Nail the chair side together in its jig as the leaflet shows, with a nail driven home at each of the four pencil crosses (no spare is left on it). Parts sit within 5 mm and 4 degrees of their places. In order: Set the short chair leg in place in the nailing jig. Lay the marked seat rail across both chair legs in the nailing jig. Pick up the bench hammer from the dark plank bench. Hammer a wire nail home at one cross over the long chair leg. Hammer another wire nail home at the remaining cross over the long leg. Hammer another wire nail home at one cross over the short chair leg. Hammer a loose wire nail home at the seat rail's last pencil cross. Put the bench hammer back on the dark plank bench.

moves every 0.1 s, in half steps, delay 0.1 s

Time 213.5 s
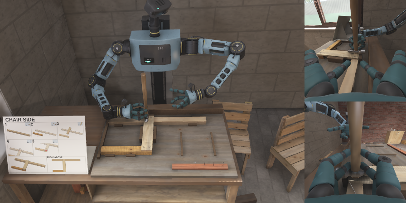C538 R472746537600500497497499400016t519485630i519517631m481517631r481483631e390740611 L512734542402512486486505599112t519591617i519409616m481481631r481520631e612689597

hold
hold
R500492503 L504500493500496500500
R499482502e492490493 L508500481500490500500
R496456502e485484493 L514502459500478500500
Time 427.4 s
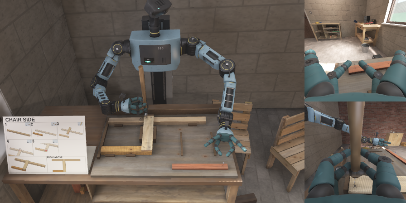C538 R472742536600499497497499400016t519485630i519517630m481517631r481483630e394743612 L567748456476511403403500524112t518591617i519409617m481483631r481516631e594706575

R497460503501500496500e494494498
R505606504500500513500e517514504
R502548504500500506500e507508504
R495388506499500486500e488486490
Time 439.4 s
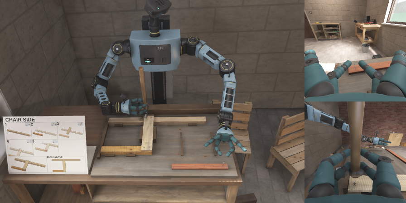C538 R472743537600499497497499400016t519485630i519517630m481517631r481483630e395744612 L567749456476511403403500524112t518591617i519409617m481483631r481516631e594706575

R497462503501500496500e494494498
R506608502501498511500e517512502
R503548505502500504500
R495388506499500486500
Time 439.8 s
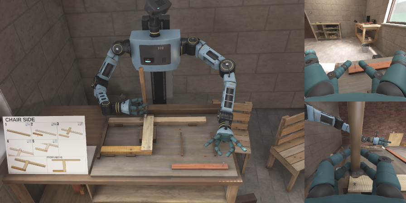C538 R472743536600499497497499400016t519485630i519517630m481517631r481483630e395744612 L567748456476511403403500524112t518591617i519409617m481483631r481516631e594706575

R497462503500500497500
R505606504500500513500e516512500
R502546504500500506500e504504501
R493388505500500487500e484484489
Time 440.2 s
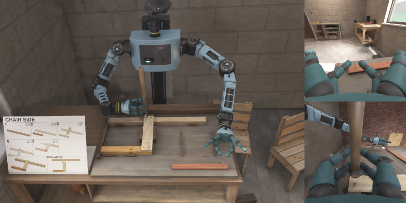C538 R471741537600499497497499400016t519485630i519517630m481517631r481483630e395744612 L567749456476511403403500524112t518591617i519409617m481483631r481516631e594706575

R497462503500500497500e494494495
R505606504500498513500e519512503
R503546505499498504500e509506502
R495388506499500486500e488486490
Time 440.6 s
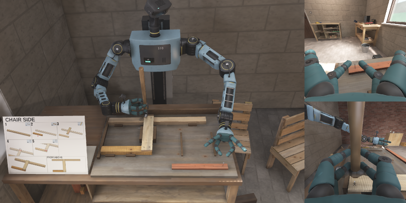C538 R471741536600499497497499400016t519485630i519517630m481517631r481483630e395744612 L567749456476511403403500524112t518591617i519409617m481483631r481516631e594706575

R497462503501500496500e494496498
R505606504502500513500e519514503
R502548504502500504500e509508502
R495388506499500486500e488486490
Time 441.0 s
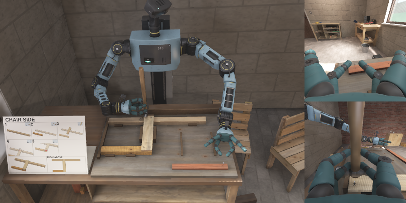C538 R471741537600499497497499400016t519485630i519517630m481517631r481483630e395744612 L567749456476511403403500524112t518591617i519409617m481483631r481516631e594706575

R497462503500500497500e493494496
R505606504500498513500e517512502
R502548504500500506500e509506502
R495386506499500486500e488486490
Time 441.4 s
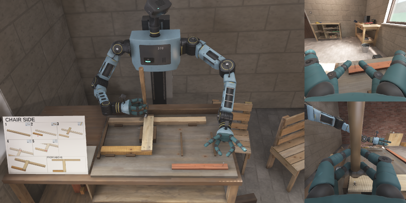C538 R471741537600499497497499400016t519485630i519517630m481517631r481483630e395744612 L567749456476511403403500524112t518591617i519409617m481483631r481516631e594706575

R497462503500500497500e494496498
R506606502500498513500e517514502
R502548504502500504500e509508502
R495388506500500487500e488486490
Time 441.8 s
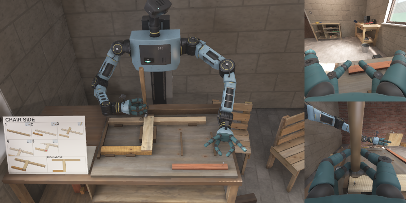C538 R471742537600499497497499400016t519485630i519517630m481517631r481483630e395744612 L567749456476511403403500524112t518591617i519409617m481483631r481516631e594706575

R497462503500500497500e494494498
R505606504500500513500e517512502
R502546504502500504500e509506502
R495388506499500486500e488486490
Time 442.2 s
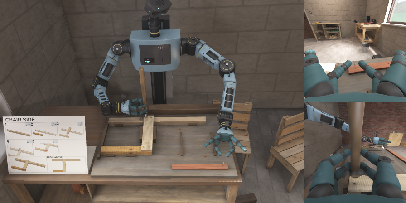C538 R471742537600499497497499400016t519485630i519517630m481517631r481483630e395744612 L567749456476511403403500524112t518591617i519409617m481483631r481516631e594706575

R497462503500500497500e494496495
R505606504500498513500e517514502
R502548504502498504500e509508502
R493374505499500486500e486484488
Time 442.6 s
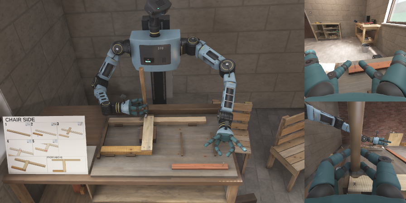C538 R472744537600499497497499400016t519485630i519517630m481517631r481483630e396745612 L567749456476511403403500524112t518591617i519409617m481483631r481516631e594706575

R496388505501500490500e482482490
R502500504499500504500
R505584507501500511500
R502582504
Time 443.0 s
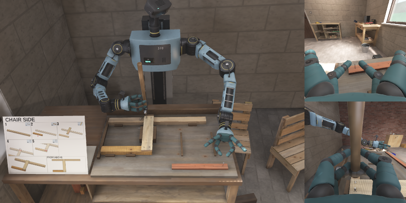C538 R471735537600498497497499400016t519485630i519517630m481517631r481483630e394743612 L567749456476511403403500524112t518591617i519409617m481483631r481516631e594706575

R502550504
R500526503
R500512503
hold
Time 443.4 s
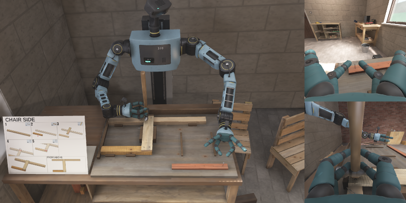C538 R472744537600500497497499400016t519485630i519517630m481517631r481483630e396745613 L567748456476511403403500524112t518591617i519409617m481483631r481516631e594706575

hold
hold
R494414500501500490500
R492362501500500484500
